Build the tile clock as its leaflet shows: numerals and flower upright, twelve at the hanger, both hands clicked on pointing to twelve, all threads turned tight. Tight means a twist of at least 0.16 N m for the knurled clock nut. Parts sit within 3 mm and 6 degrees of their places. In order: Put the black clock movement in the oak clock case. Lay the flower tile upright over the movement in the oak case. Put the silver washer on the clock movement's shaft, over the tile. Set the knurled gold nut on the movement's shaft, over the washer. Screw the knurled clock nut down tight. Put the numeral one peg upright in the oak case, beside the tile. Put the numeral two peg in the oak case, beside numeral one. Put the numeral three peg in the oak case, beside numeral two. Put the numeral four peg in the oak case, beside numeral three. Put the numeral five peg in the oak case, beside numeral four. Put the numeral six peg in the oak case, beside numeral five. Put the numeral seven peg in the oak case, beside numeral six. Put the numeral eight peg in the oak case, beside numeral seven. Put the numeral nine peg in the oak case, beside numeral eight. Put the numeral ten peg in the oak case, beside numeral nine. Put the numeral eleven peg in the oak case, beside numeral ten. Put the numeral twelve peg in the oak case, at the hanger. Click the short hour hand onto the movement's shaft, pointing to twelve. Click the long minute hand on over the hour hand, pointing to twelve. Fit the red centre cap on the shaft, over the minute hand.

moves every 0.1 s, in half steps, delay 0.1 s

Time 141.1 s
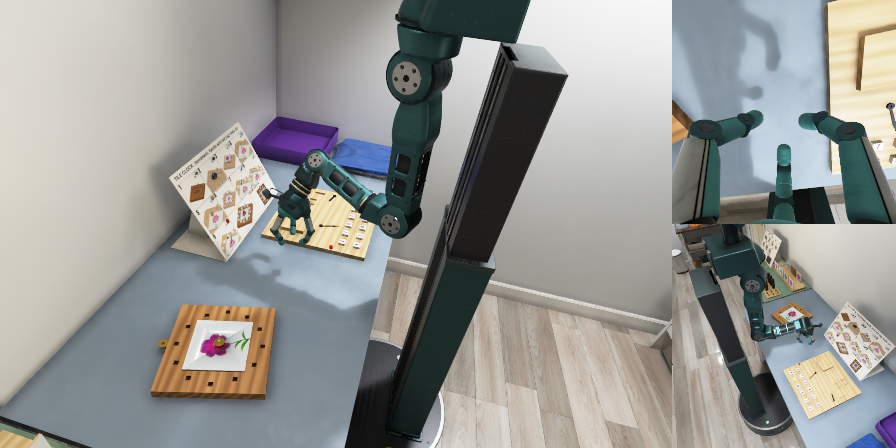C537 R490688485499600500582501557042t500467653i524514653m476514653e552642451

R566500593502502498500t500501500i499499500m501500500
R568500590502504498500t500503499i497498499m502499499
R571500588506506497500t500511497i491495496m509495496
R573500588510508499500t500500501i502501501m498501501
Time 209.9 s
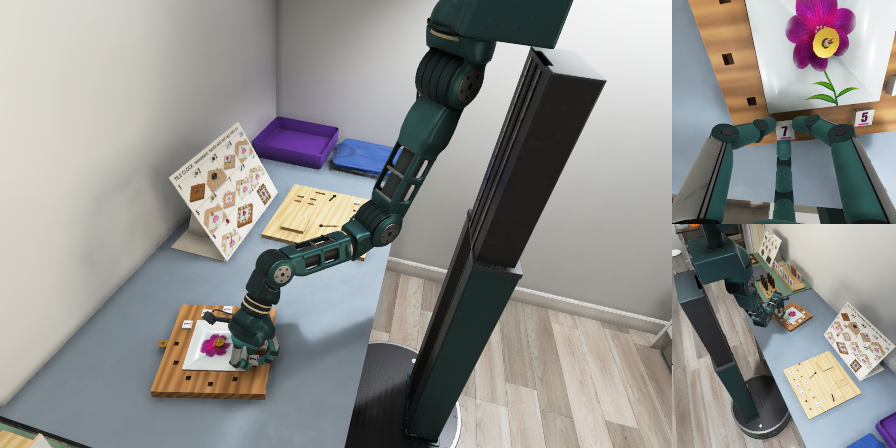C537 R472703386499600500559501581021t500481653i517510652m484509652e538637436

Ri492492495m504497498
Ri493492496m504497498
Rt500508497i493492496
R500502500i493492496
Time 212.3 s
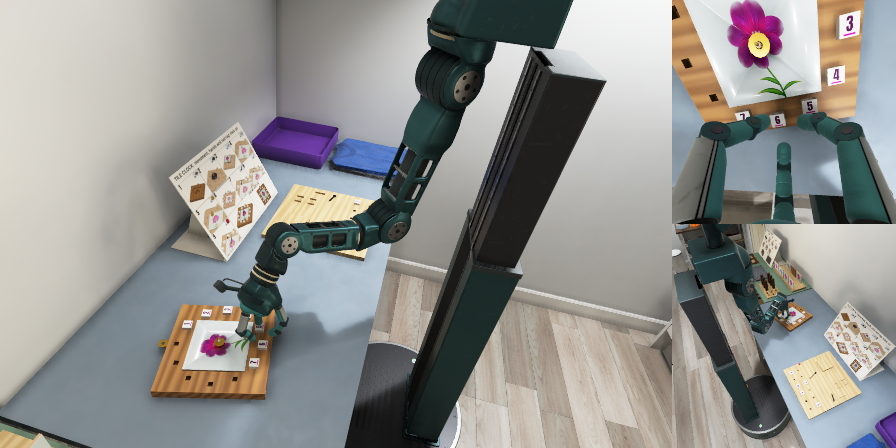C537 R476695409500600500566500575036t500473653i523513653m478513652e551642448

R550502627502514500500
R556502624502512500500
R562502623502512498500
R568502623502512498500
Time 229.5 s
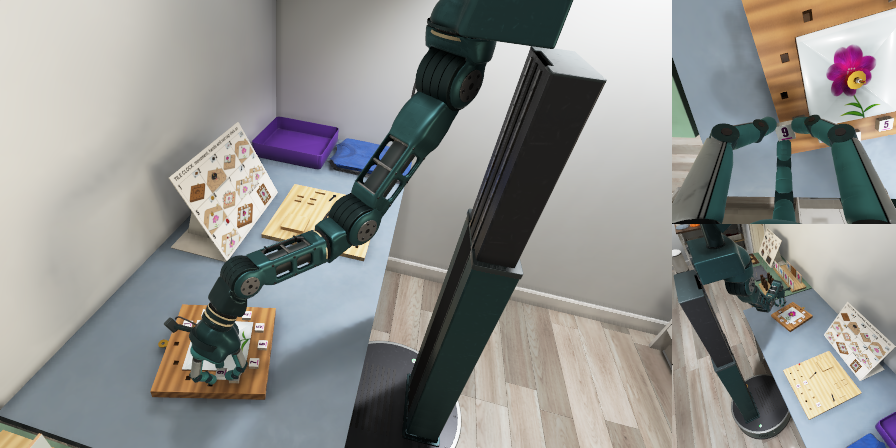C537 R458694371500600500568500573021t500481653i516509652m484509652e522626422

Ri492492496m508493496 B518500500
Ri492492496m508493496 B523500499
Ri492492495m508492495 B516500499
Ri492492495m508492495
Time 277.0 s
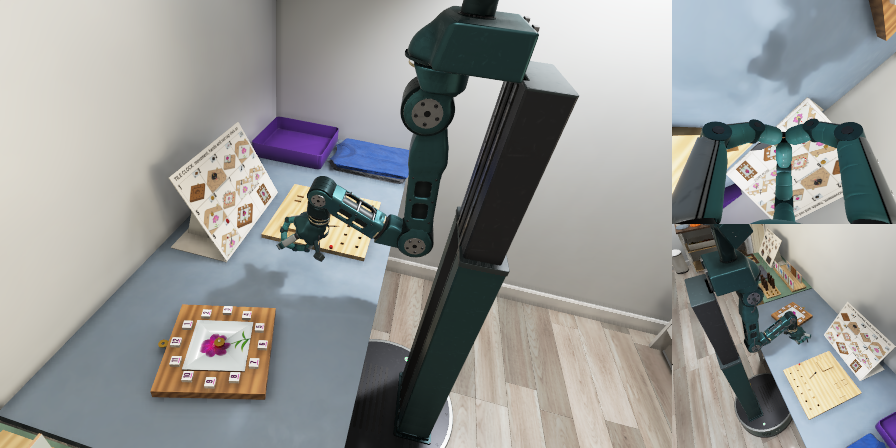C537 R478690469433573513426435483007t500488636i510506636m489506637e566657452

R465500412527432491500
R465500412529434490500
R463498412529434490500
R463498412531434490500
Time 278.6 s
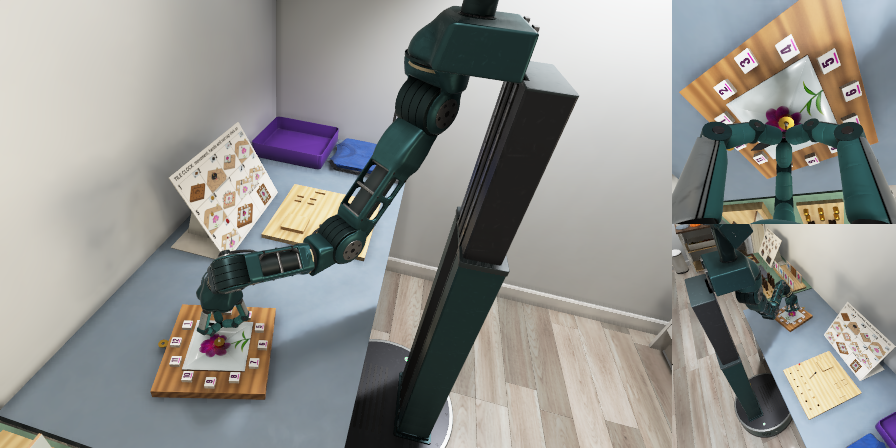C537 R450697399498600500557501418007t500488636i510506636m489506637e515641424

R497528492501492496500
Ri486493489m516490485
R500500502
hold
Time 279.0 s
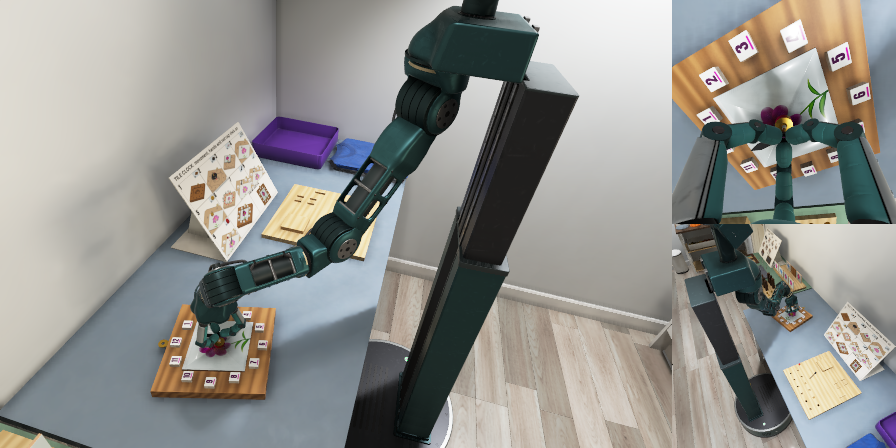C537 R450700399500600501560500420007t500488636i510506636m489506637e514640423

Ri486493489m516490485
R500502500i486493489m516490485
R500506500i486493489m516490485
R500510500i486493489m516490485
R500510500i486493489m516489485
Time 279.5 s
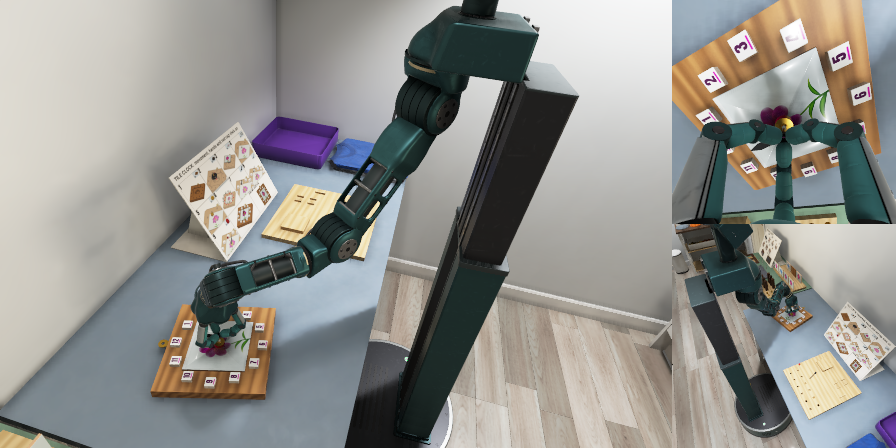C537 R450701398500600501560501420007t500488636i510506636m489506637e514640423

R500506500i486493489m516489485
Ri486493489m516489485
Ri486493489m516489485
R500500500i486493489m516489485
Ri486493489m516489485
R500504500i486493489m516489485
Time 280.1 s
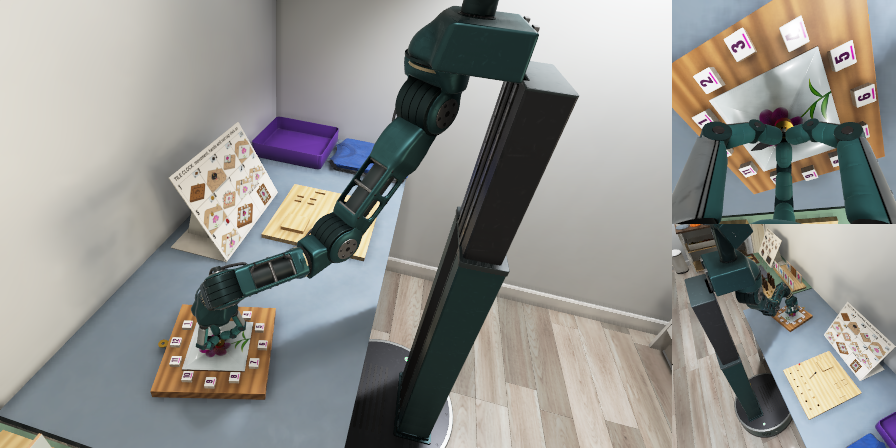C537 R450703398500600501560501420007t500488636i510506636m489506637e514640423

R500508500i486493489m516489485
R500510500i486493489m516489485
R500512500i486493489m516489485
Ri486493489m516489485
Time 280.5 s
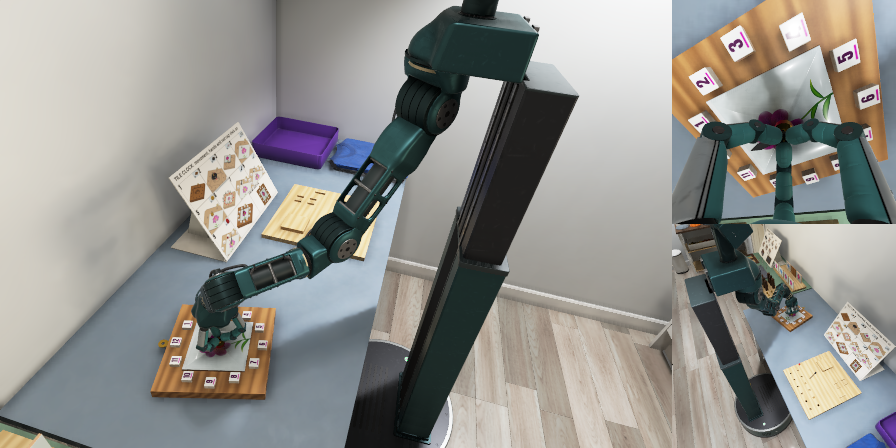C537 R450705398500600501560501420007t500488636i510506636m489506637e513640423

Ri486493489m516489485
Ri486493489m516489485
R500500500i486493489m516489485
Ri486493489m516489485
R500500500500504500500i486493489m516489485
R500502500500508500500i486493489m516489485
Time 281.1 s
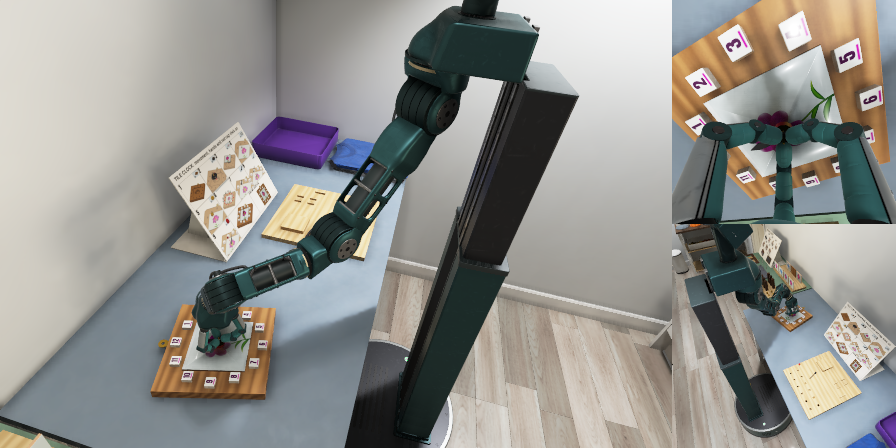C537 R450705398500600501559501419007t500488636i510506636m489506637e513640422

R500508500500506500500i486493489m516489485
R500512500i486493489m516489485
R500518500t500509494i486493489m516489485
R500524500i486494489m515489485
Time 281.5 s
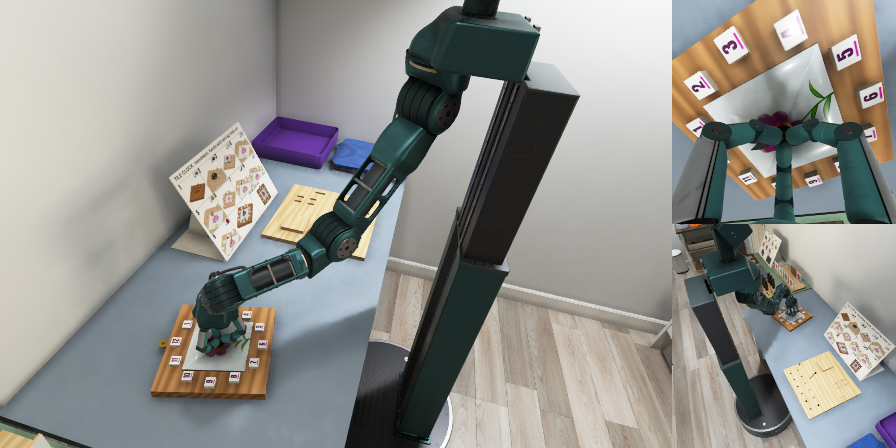C537 R450705398499600500557501418007t500488636i510506636m489506636e513639422

R500524500i486494490m515489485
R500522500t500510493i486492489m515491488
hold
hold
R500508500
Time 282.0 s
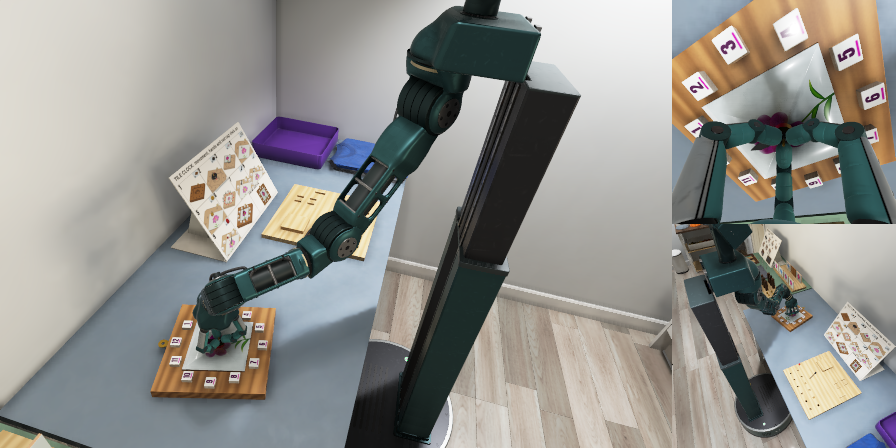C537 R450706398499600500556501417008t500488635i510506635m489506635e513639422

R500496500
R500494500
hold
hold
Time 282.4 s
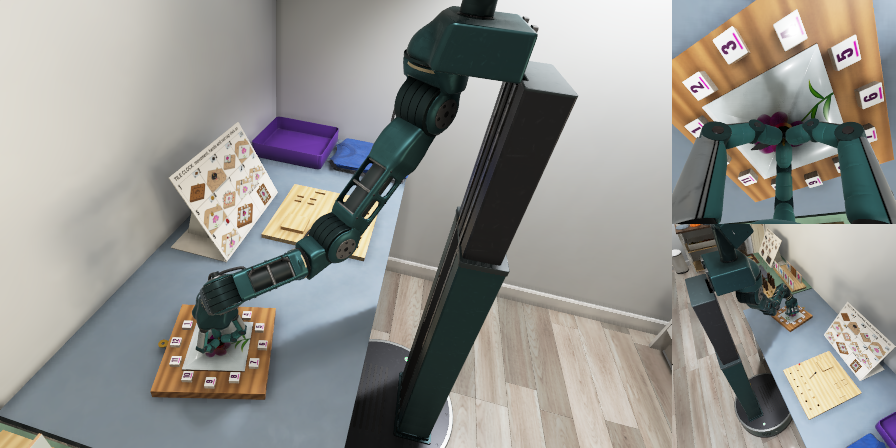C537 R450706398500600501557500418007t500488636i510506636m489506636e513640422

Rt500508494i489494491m512493491
Rt500503498i496498497m504498497
Rt500499500i501500500m499500500
R500498500t500498500i501501500m499501500
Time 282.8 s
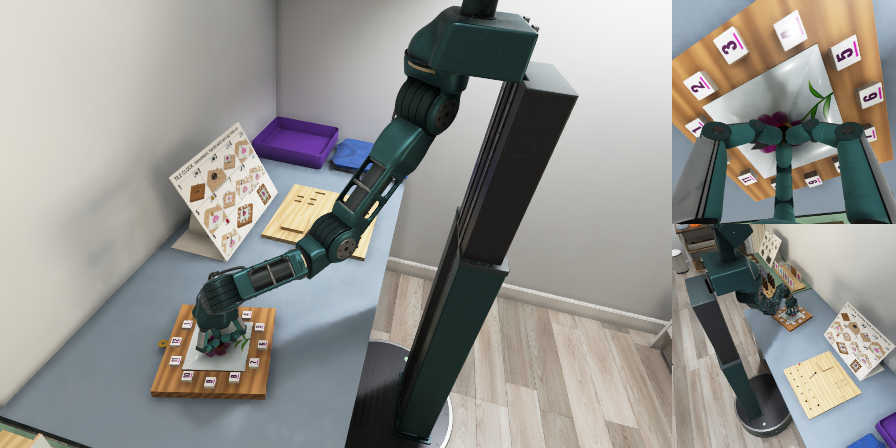C537 R450705398500600501557500418007t500488636i510506636m489506636e513639422

R500500500t500497500i502501500m498501500
Rt500497500i503502500m497502500
Rt500494500i506504500m494503500
Rt500494500
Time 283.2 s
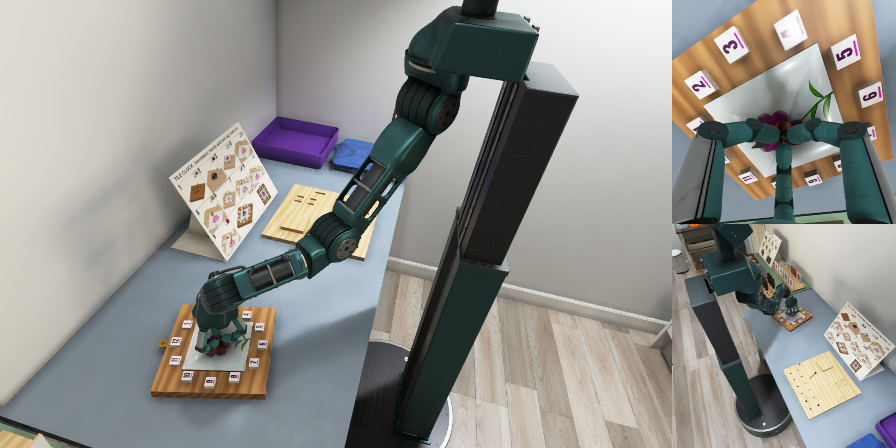C537 R450705398500600501557501418016t500484636i514508636m486508636e513639422

hold
hold
hold
Rt500500501
R500502500
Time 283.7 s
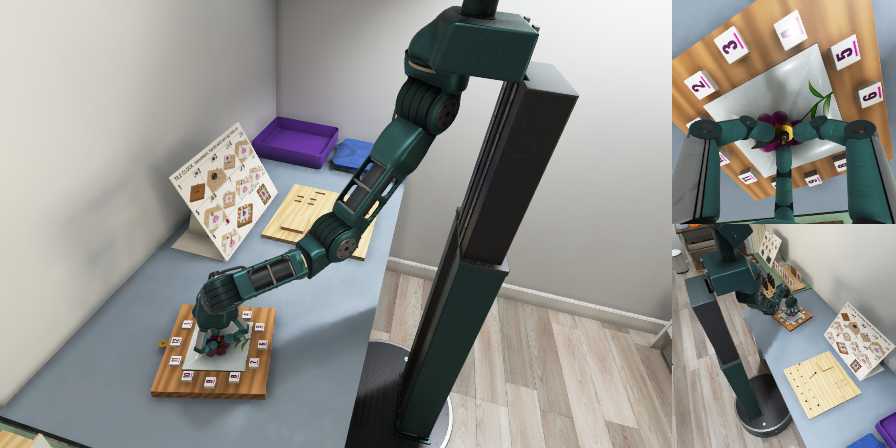C537 R450705398500600501557501418024t500480636i517510636m482510637e513639422

hold
R500498500
R500482500
R500466500
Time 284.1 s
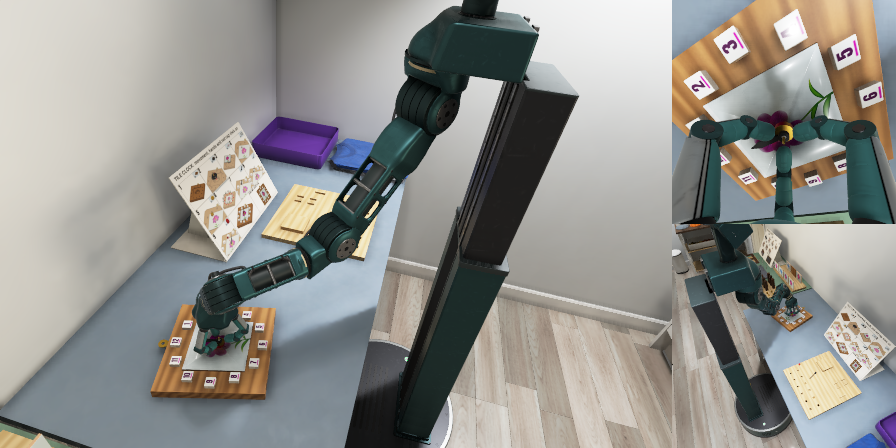C537 R450704398500600501557500418024t500480637i517510636m482510637e513639422

R500460500
R500464500
R500478500
hold
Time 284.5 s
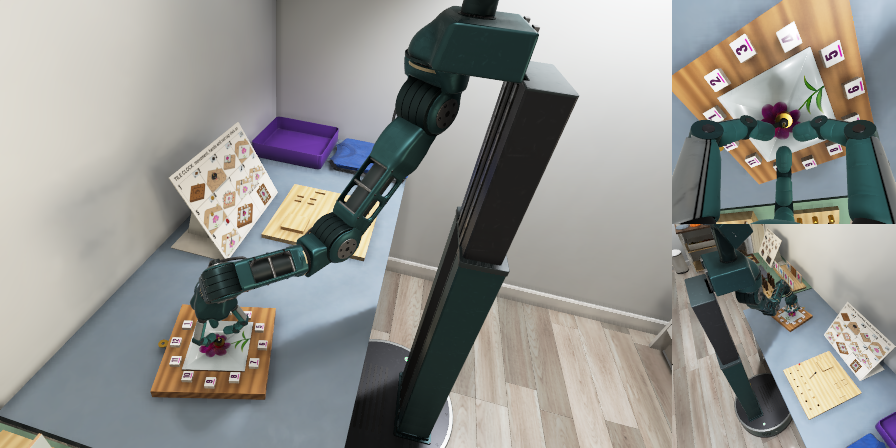C537 R450697398500600501557501418024t500480637i517510636m482510637e513640422

hold
hold
Rt500503501i500500502m500500502
Rt500516506i503502512m501500511
Rt500533507i498499520m499501520
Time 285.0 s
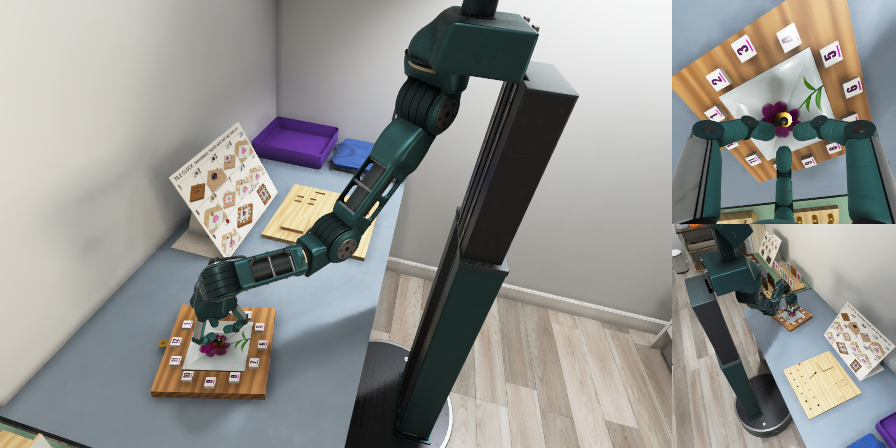C537 R450697398500600501557501418022t500485640i518511641m482510641e513640422

Rt500545499i497498520m503498519
Rt500538492m504498512
Rt500524489
Rt500509493i496498500
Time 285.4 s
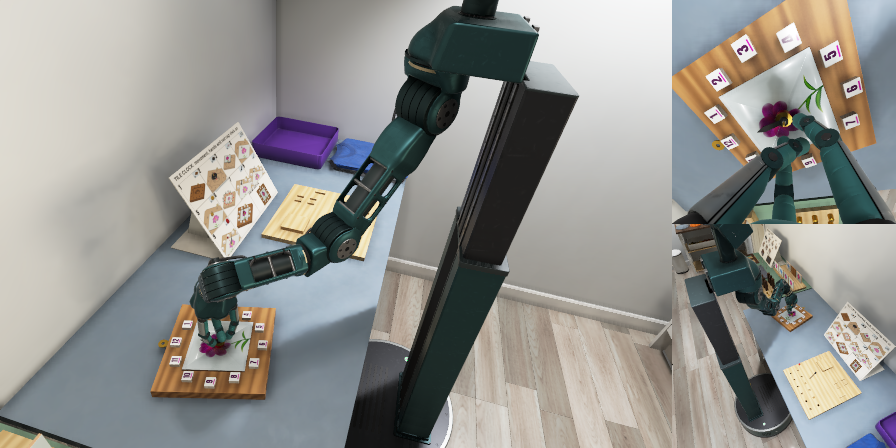C537 R450697398500600501557501418031t500532638i517510661m483510661e513640422

Rt500501499i497498499m503498499
Rt500491506i490494490m510494490
Rt500479513i496497476m504498475
Rt500470516i503502460m499501460
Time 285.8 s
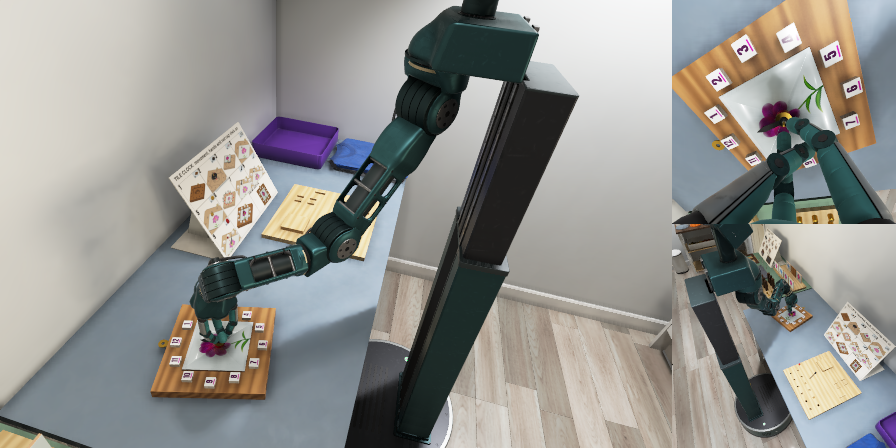C537 R450697398500600501557500418011t500525642i507504650m493504650e513640422

Rt500480509i510506463m490506463
hold
Rt500487507i500500489m500500488
Rt500492503i502501497m498501496
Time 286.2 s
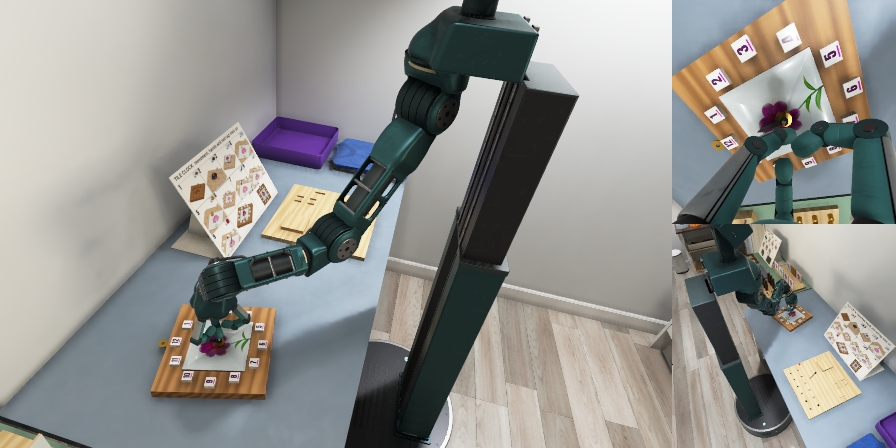C537 R450697398500600501557500418012t500506650i516509614m484509614e513640422

hold
R506494513500504500500
R516486534500508500500
R528486565500514500500
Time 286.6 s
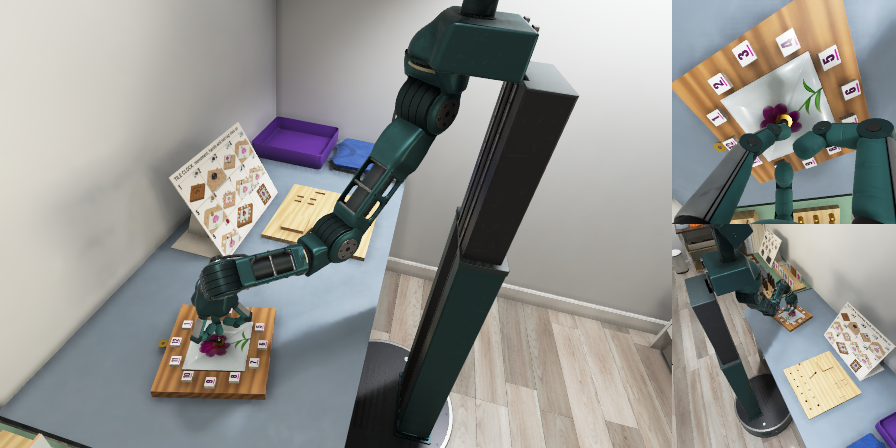C537 R451695402500600501554501416010t500501652i517510613m483510612e515642425

R542494598498522500500
R553498616498526498500
R555500622500528498500
R555502622502528500500
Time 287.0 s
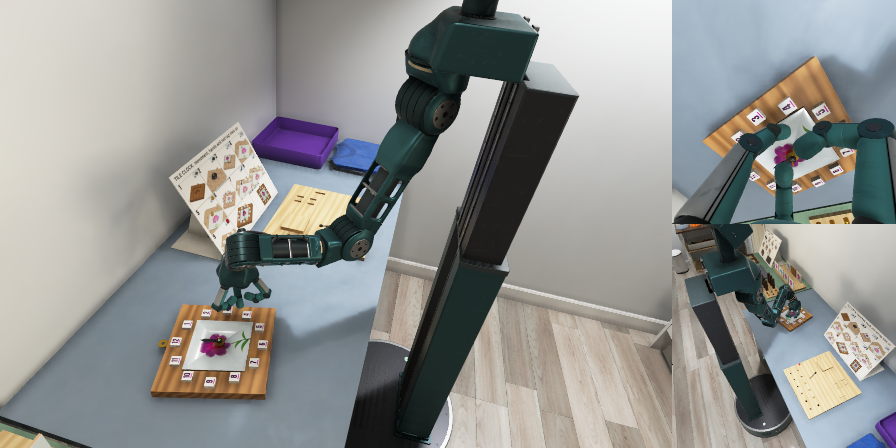C537 R462694425500600499538499407010t500500652i517510613m483510612e526651438

R555502622502528500500
R555500622502528498500
R553500622502528498500
R554502624502528498500
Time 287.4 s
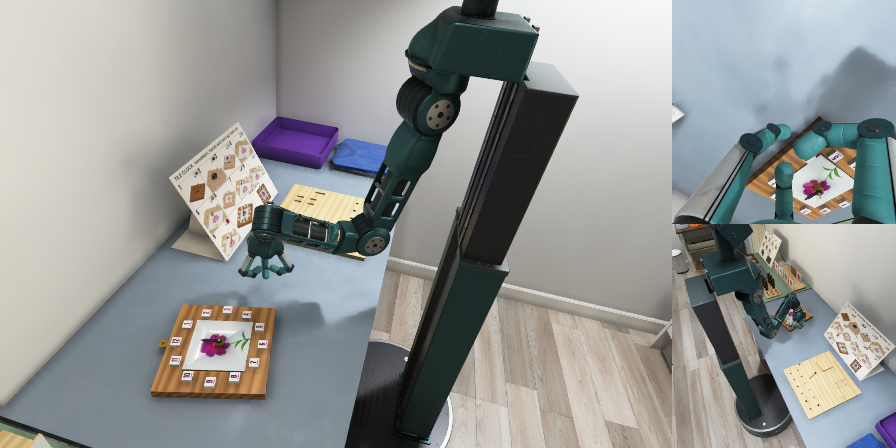C537 R474694452500600499517499402010t500500652i517510613m483510612e539656449

R554502624502528500500
R553500622502528500500
R555500622502528500500
R554500624502528500500
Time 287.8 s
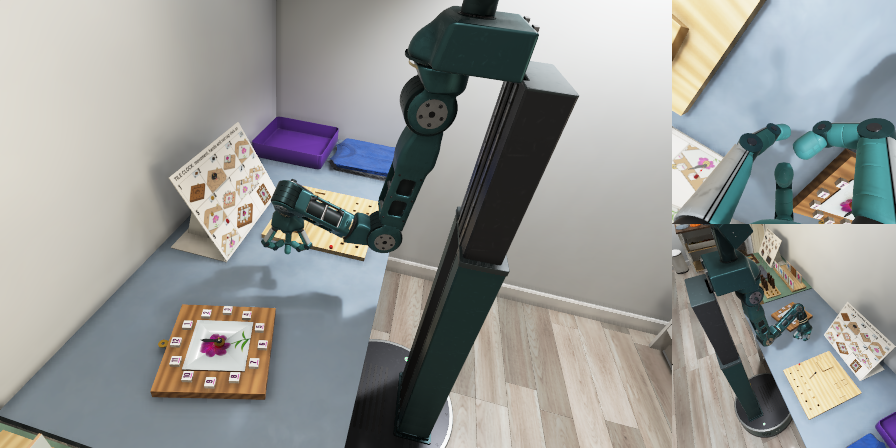C537 R486694479500600499496499400010t500500652i517510613m483510612e548657454

R554502624502528500500
R554502624504528500500
R553502622504528498500
R551504619502528498500
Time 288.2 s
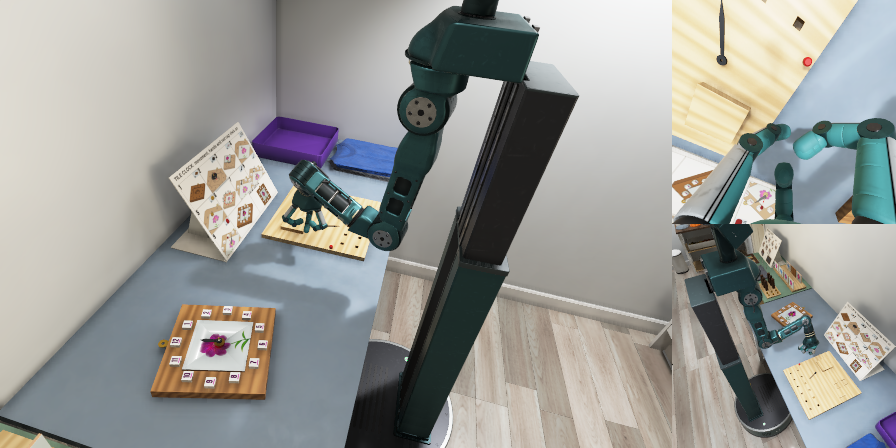C537 R499694505500600499475499403010t500500652i517510613m483510612e549657457

R546512611502526500500
R537520588504518500500
R523526556504512498500
R509522527
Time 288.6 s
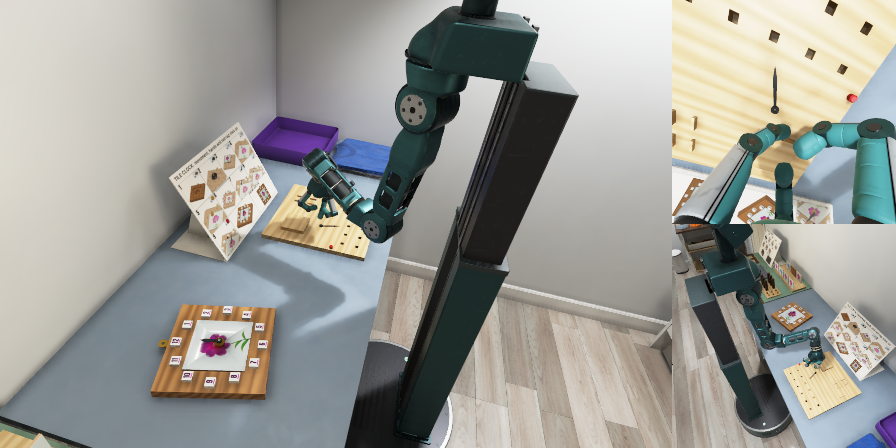C537 R507698524500600499461499408010t500500652i517510613m483510612e546656463

R503512510502502500500
hold
hold
hold
R500520500
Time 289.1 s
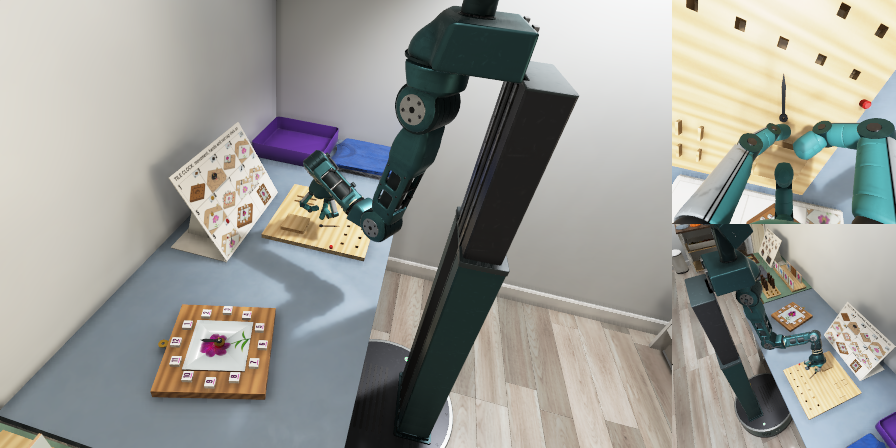C537 R507700525500600500460500408010t500500652i517510613m483510612e546656463

R500536500
R500534500
R500522500
R500510500
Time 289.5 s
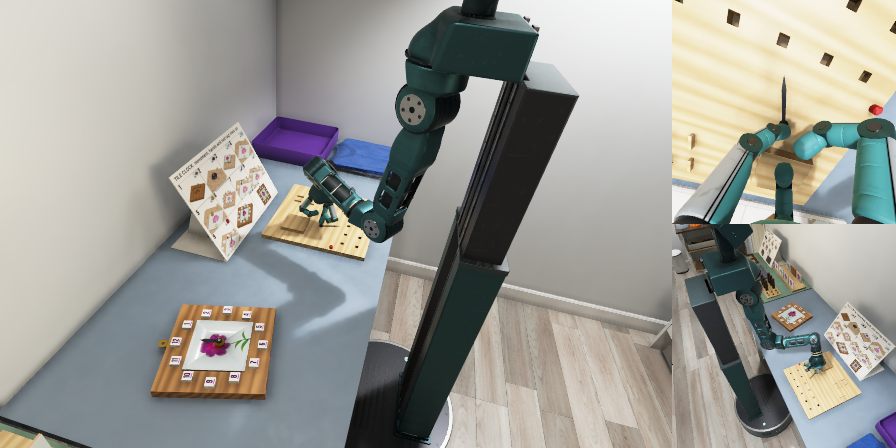C537 R507706525500600500460500408010t500500652i517510613m483510612e546657463

R502504498
R512504497t500498501
R519504494
R515504494t500497502
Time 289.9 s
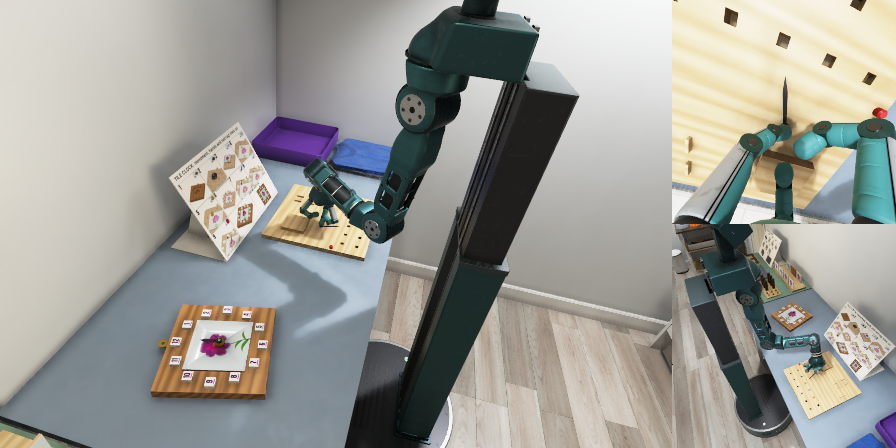C537 R509706525500600500460500408012t500502651i517510613m483510612e548657461

R508502497t500496502
R504494500
R502484500t500496502
R500466500t500499501
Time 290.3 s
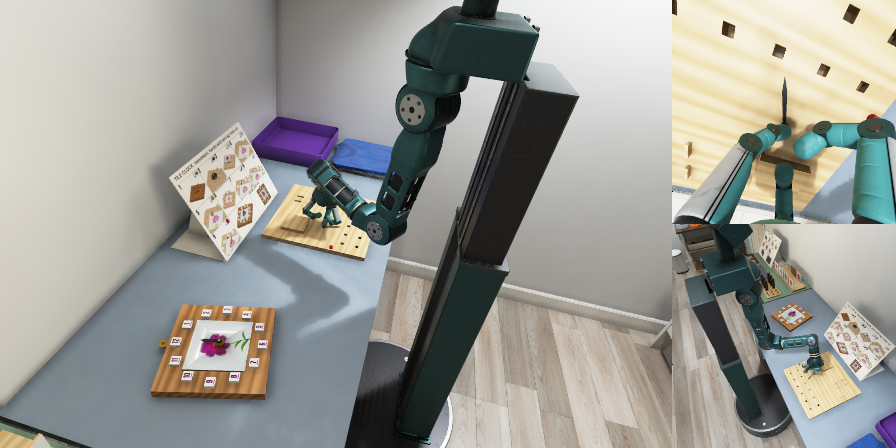C537 R510706524500600500460500408011t500499653i517510613m483510612e548657461

R500452500t500501500
R500466500
R500488500
hold
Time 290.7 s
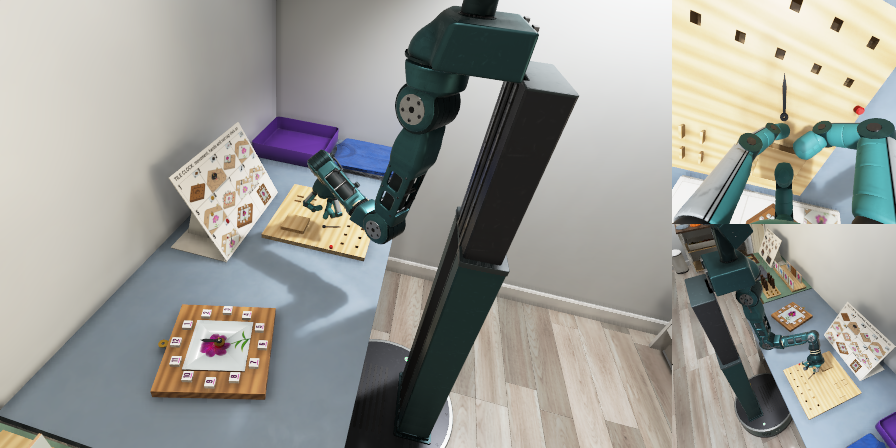C537 R510698524500600500460500408010t500499653i517510613m483510612e547657462

hold
Rm500500501
Rt500488504i503502511m497502512
Rt500462508i518510531m482510531
Rt500440505i541524538m459523538
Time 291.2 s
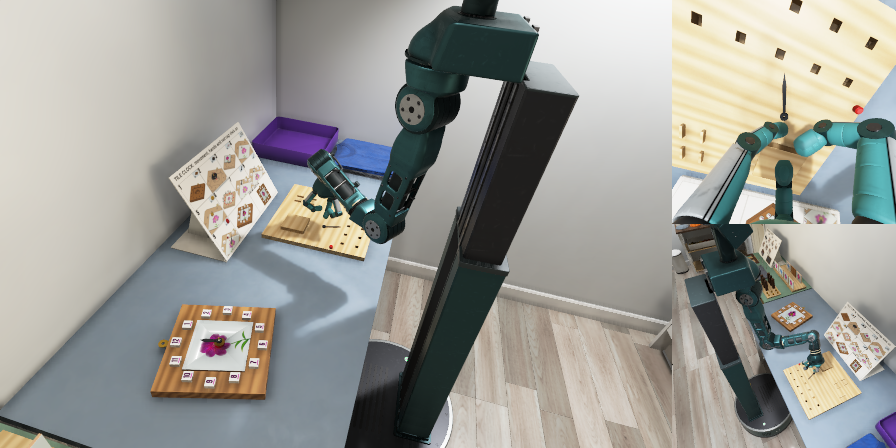C537 R510698524500600500460500408028t500484658i522513628m478513628e547657462

Rt500437497i549528525m452528525
Ri534519509m467519509
Rt500476493i518510499m482511499
hold
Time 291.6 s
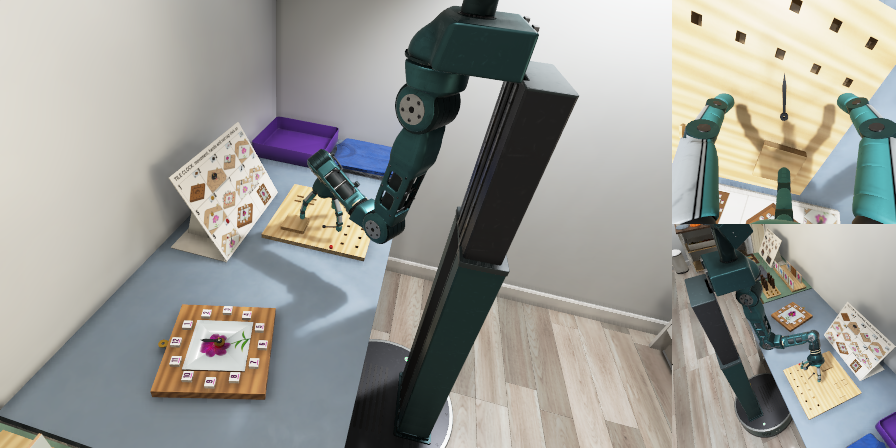C537 R510698524500600500460500408143t500421655i570540653m431540653e547657462

hold
R500510500500496500500t500504499i498499500m502499500
R500520500500492500500t500510500i493496500m507496500
R500522500t500513500i490494500m510494500
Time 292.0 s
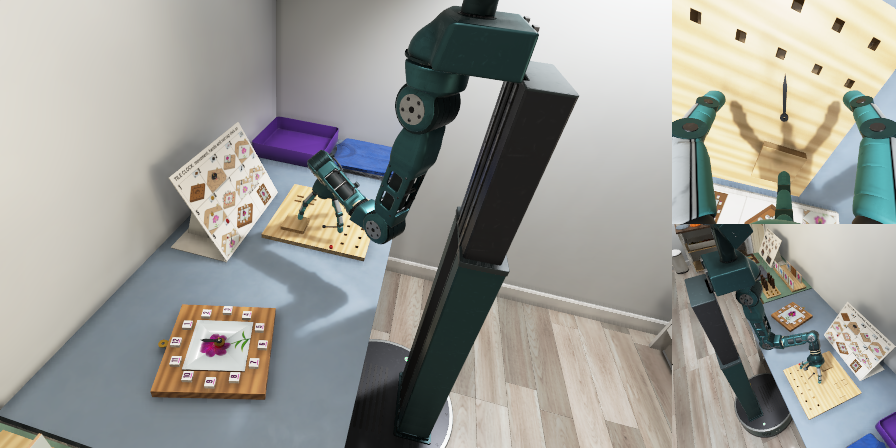C537 R510700525500600500463500407141t500422653i569540653m431540653e548657461

R500518500t500509499i491495499m509495499
Rt500506499i491495499m509495499
Rt500504500i490494500m510495500
Rt500505500i489494500m511494500
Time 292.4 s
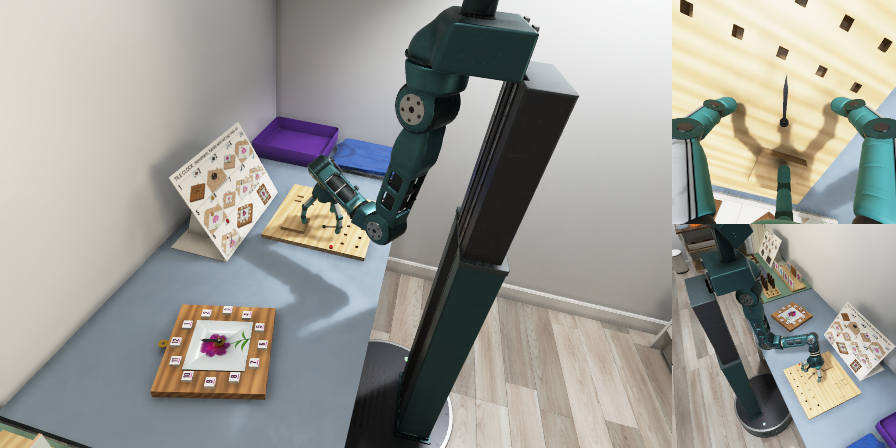C537 R510703525500600500463500407115t500433652i556532652m443533652e548657461

Rt500506500i489494500m511494500
Rt500508500i490494500m510494500
Rt500508500i489494500m511494500
Rt500508500i489494496m510494497
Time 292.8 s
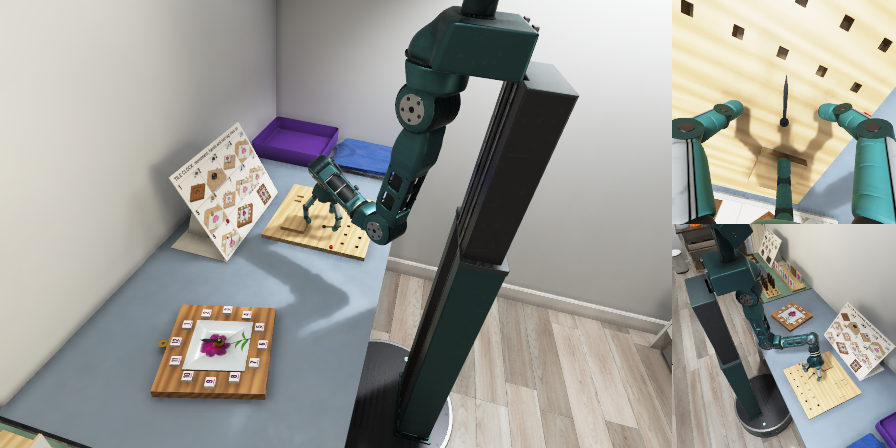C537 R510703525500600500463500407089t500442653i543525652m456525652e548657461

Rt500508500i490494491m510494492
Rt500509500i490494486m510494487
Rt500511498i490494488m510494487
Rt500512492i490494493m510494492
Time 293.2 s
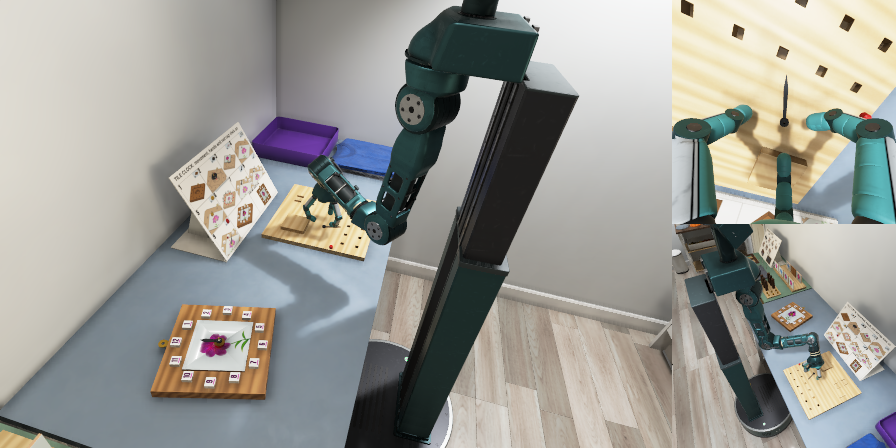C537 R510703525500600500463500407059t500453652i529517639m471517640e548657461

Rt500512489i491495498m509495497
Rt500512487i495497499m505497499
Rt500511492i495497500m505497500
Rt500508496m504498500
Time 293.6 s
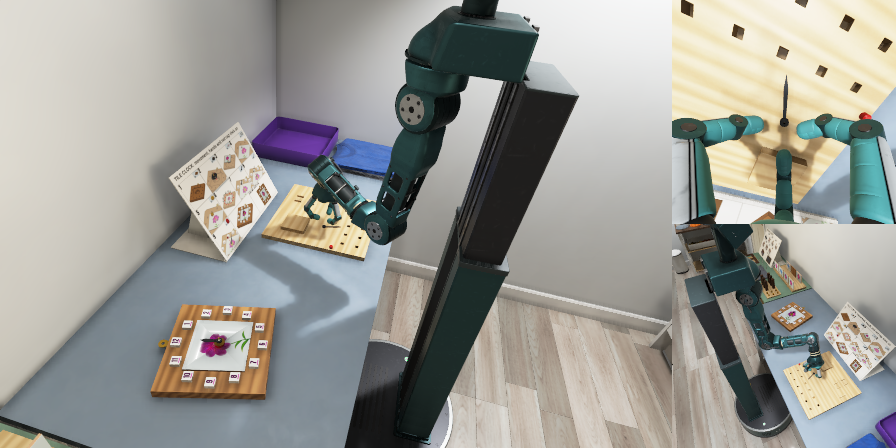C537 R510703525500600500463500407035t500470638i520512636m479512637e548657461

Rt500506499
Rt500505499
Rt500504500
Rt500503499i498499499m502499499
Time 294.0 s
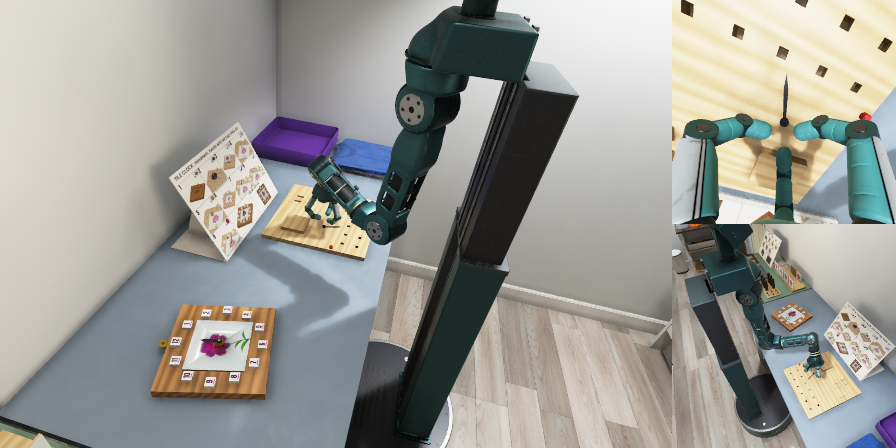C537 R510703525500600500463500407027t500477637i518510637m482510637e548657461

Rt500504498i494497497m505497497
R500510500t500501499i499499499m501499499
R498530498t500501501i502501501m499501501
R498542498
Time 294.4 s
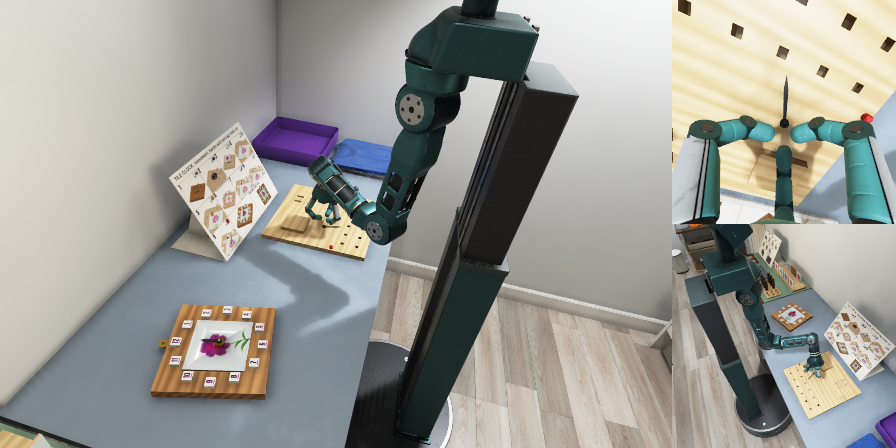C537 R510706524500600500463500407022t500479636i516509635m484509635e549657461

R500540500502500500500
R500530500
hold
hold
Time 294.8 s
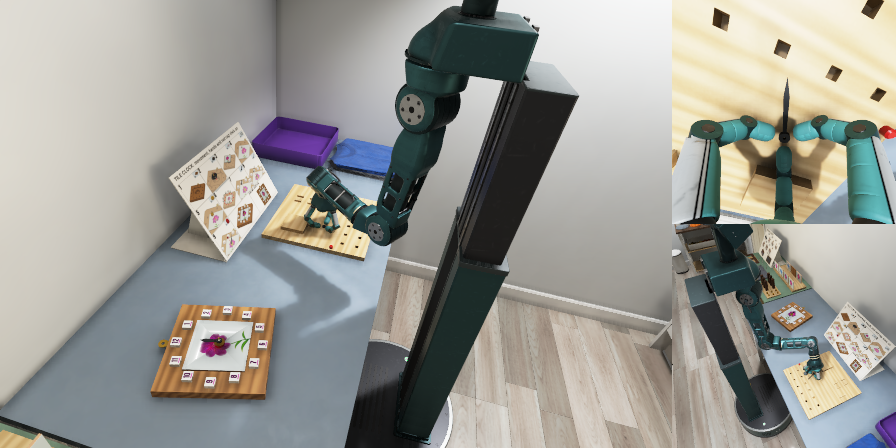C537 R510712524500600501463501407023t500480636i518510636m483510636e549657460

hold
R500500500t500503500i498499500m502499500
R500498500t500505500i496498500m504498500
hold
R500498500t500504500i496498500m504498500
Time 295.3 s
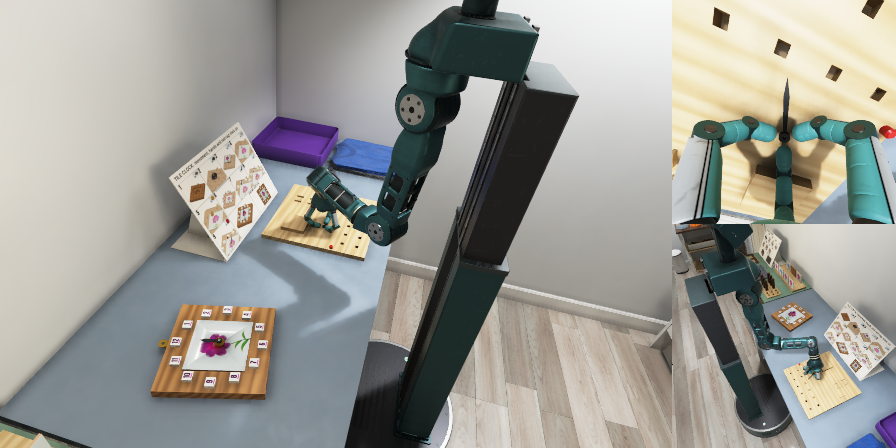C537 R510711524500600501463501407017t500484636i515509636m485508636e549657460

Rt500504500i496498500m504498500
Rt500504500i496498500m504498500
Rt500504500i496498500m504498500
Rt500504500i496498500m504498500
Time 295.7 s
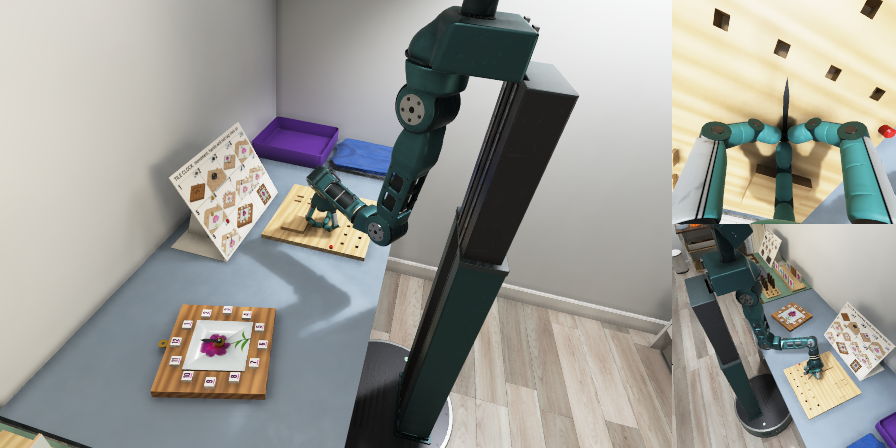C537 R510711524500600501463501407008t500488636i511507636m489506636e549657460

Rt500502498i497498497m503498497
Rt500502497i495497496m504498496
R500498500
R500472498m504497497
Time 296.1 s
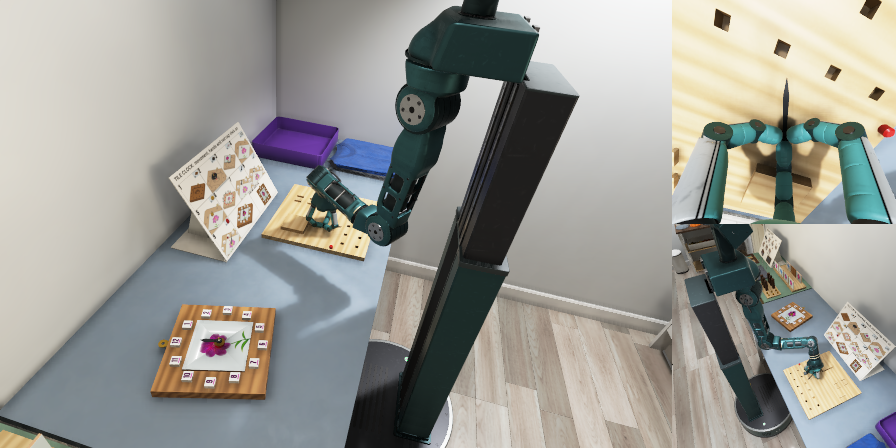C537 R510711524500600501463501407007t500489636i511506637m490506636e549657460

R497440494500504500500t500503498i495497496m505497496
R485412474500518500500i494496496m506497496
R470400453500534502500t500504497i493496494m506496495
R460424434508544515500t500505497m507496495
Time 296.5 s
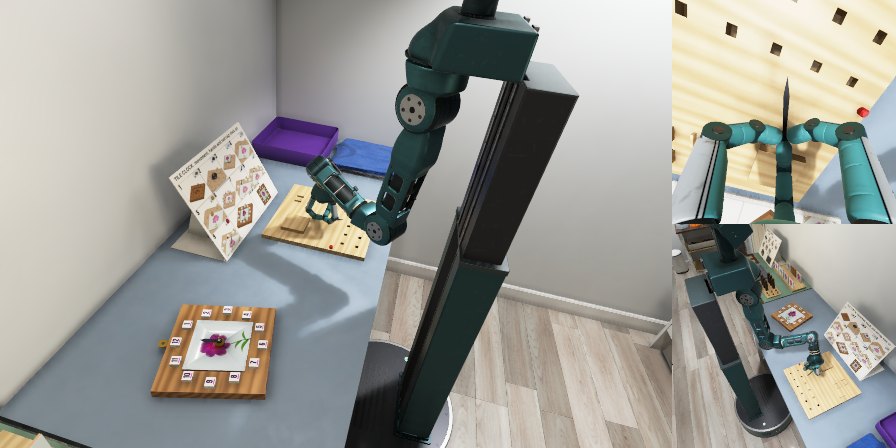C537 R508696521500600501455501411007t500489636i511506637m490506636e546657462

R456460425518546530500i492495493m508496494
R463484426522546544500t500506496i491495493m508495494
R469494431521544554500m509495493
R470500433509544559500t500507495i490494492m510494492
